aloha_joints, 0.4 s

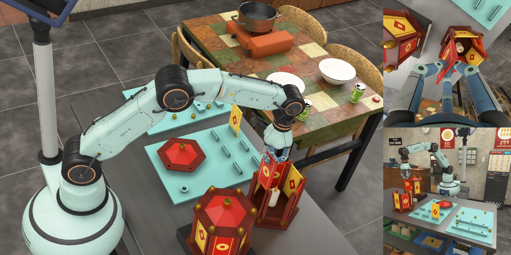R joints 20 35 66 1 77 -18, 557 -200 1122, -3 -1 -100, 100 -3 -3, 0, tips 0 -9 147, 5 4 146, -6 5 145. Torso joints 312. Base. Camera -200 -917 2186, 38 62 -69, 89 -45 8
[0.343, 0.604, 1.151, 0.013, 1.336, -0.311, 0.00, 0.000, -0.009, 0.147, 0.005, 0.004, 0.146, -0.006, 0.005, 0.145, 0.312, 0.000, 0.000, 0.000]

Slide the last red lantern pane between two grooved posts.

[0.342, 0.621, 1.251, 0.014, 1.208, -0.313, 0.04, 0.000, 0.006, 0.137, -0.012, -0.008, 0.133, 0.009, -0.006, 0.134, 0.312, 0.000, 0.000, 0.000]
